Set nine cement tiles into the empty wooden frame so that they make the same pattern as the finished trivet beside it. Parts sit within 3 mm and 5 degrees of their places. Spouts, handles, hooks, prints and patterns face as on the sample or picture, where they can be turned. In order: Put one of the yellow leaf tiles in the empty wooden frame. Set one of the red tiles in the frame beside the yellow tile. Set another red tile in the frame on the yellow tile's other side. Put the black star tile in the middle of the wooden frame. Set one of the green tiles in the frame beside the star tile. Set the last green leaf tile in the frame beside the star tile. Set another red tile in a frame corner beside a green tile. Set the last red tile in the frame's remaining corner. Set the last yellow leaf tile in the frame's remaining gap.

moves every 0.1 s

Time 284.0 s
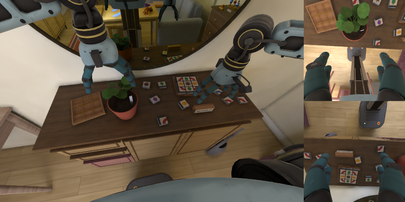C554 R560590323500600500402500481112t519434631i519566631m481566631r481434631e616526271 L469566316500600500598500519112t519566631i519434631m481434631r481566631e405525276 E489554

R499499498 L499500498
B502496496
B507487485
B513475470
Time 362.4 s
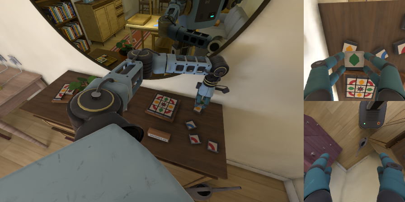C550 R607591208500600500447500585112t519434631i519566631m481566631r481434631e580527137 L565625352501600500466501406042t519529630i519471631m481471631r481529631e489565349 E558550

L496498499
hold
hold
B499501500
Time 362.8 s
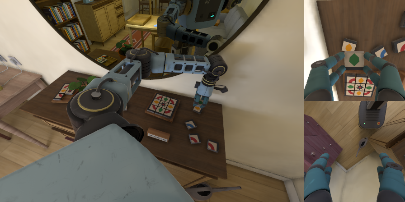C550 R607591208500600500447500585112t519434631i519566631m481566631r481434631e579527137 L564625352500600500466500406042t519529630i519471631m481471631r481529631e487565349 E558550

B493508499
B484519497
B475529495
B471534494
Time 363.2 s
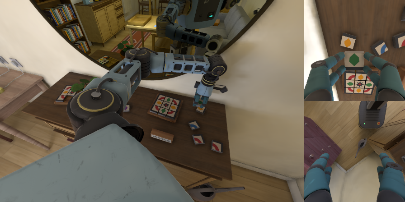C550 R606592208499600500447499585112t519434631i519566631m481566631r481434631e576527138 L562625353499600500466500406042t519529630i519471631m481471631r481529631e484564350 E558550

B473531494
B481522496
L506501498
hold
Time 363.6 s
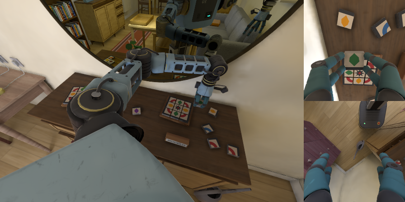C550 R608590208501600500447501585112t519434631i519566631m481566631r481434631e583527136 L566624352501600499466500406042t519529630i519471631m481471631r481529631e492565348 E558550

hold
hold
hold
hold
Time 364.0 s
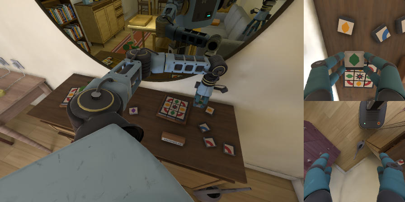C550 R606591208499600500447500585112t519434631i519566631m481566631r481434631e578527137 L563625352499600500466500406042t519529630i519471631m481471631r481529631e486565349 E558550

hold
hold
hold
hold
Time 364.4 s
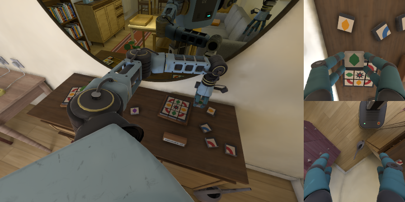C550 R607591208500600500447500585112t519434631i519566631m481566631r481434631e579527137 L564625352500600500466500406042t519529630i519471631m481471631r481529631e488565349 E558550

hold
hold
hold
hold
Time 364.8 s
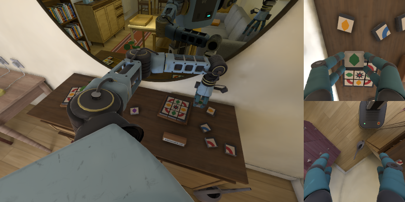C550 R607591208500600500447500585112t519434631i519566631m481566631r481434631e579527137 L564625352500600500466500406042t519529630i519471631m481471631r481529631e488565349 E558550

hold
hold
hold
hold
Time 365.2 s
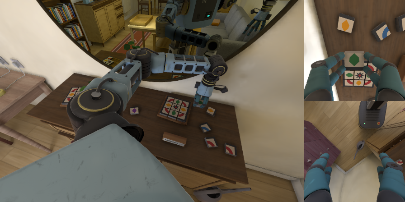C550 R607591208500600500447500585112t519434631i519566631m481566631r481434631e579527137 L564625352500600500466500406042t519529630i519471631m481471631r481529631e487565349 E558550

L492493501500498500500
L484486503500496500500
L469473507501491501500
L454460511501487501500
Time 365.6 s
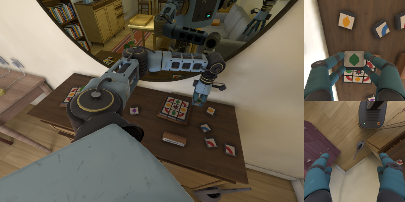C550 R607591208500600500447500585112t519434631i519566631m481566631r481434631e579527137 L560621353500600500470500405042t519529630i519471631m481471631r481529631e483563350 E558550

L444449514501484501500
L438441516501482501500
L437437517501482502500
L437436518501481502500
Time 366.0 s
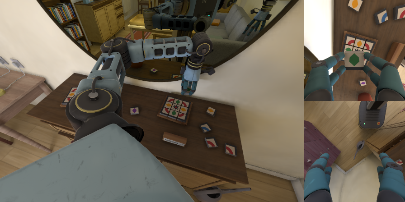C550 R607591208500600500447500585112t519434631i519566631m481566631r481434631e579527137 L542603359499600502488502401042t519529630i519471631m481471631r481529631e466557351 E558550

L435438519501481503500
L432442520501480503500
L428452521501478503500
L424463523501477502500
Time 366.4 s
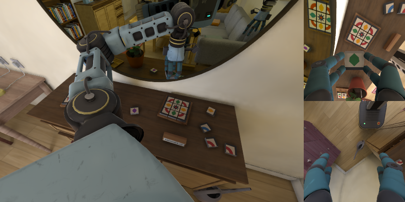C550 R607591208500600500447500585112t519434631i519566631m481566631r481434631e579527137 L520584365497600503510503401042t519529630i519471631m481471631r481529631e450552348 E558550

L422476523501477502500
L421487523502477502500
L421495522502476503500
L421498521502476503500
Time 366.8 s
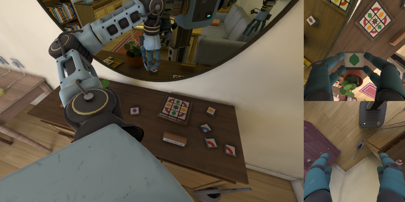C550 R607591208500600500447500585112t519434631i519566631m481566631r481434631e580527137 L496579373495600503536505407042t519529630i519471631m481471631r481529631e434550339 E558550

L420499519502476502500e459490464
L420500517503477502500e461481460
L419499515503477502500e465469456
L419498513504477502500e471464455
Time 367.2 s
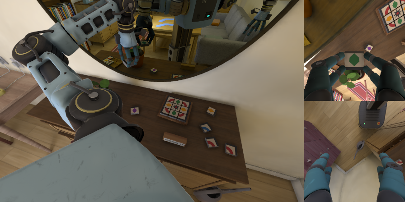C550 R607591208500600500447500585112t519434631i519566631m481566631r481434631e580527137 L470579380492600503559507419042t519529630i519471631m481471631r481529631e421545327 E558550

L418497510504477502500e476472458
L419497507504477502500
L419498503504477502500
L419500499504477502500
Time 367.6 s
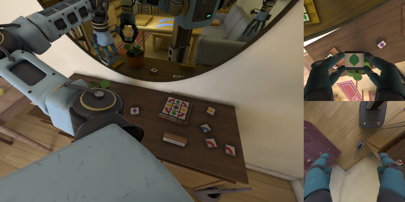C550 R607591208500600500447500585112t519434631i519566631m481566631r481434631e580527137 L444579383490599505577511438042t519529630i519471631m481471631r481529631e414538314 E558550

L418503495504477502500e486499467
L419509491504477501500e487504468
L420520486504477501500e487512470
L423532482504477501500e487518468
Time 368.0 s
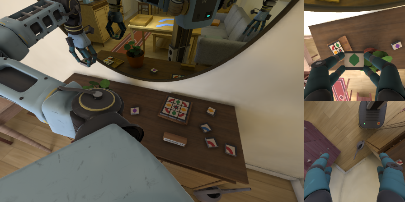C550 R607591208500600500447500585112t519434631i519566631m481566631r481434631e580527137 L417581381488599506591514460042t519529630i519471631m481471631r481529631e409538304 E558550

L428545480504478501500e489519470
L434556478504480501500e490523472
L441565477503482501500e493518476
L449571477503484501500e496508481
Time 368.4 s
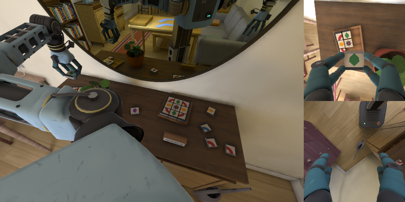C550 R607591208500600500447500585112t519434631i519566631m481566631r481434631e580527138 L395598375485599507597516484042t519529630i519471631m481471631r481529631e406545295 E558550

L460576480503487501500e497510490
L471577484502491501500e498515497
L484571490e500512505
L494562495501498501500e502505513
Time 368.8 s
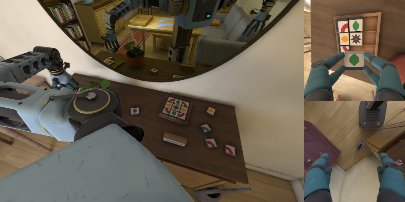C550 R607591208500600500447500585112t519434631i519566631m481566631r481434631e580527138 L383622370484598508599516496042t519529630i519471631m481471631r481529631e406549293 E558550

L499545498e502502515
L501530499e502500512
L501516499500500500500e501501507
Le501499504
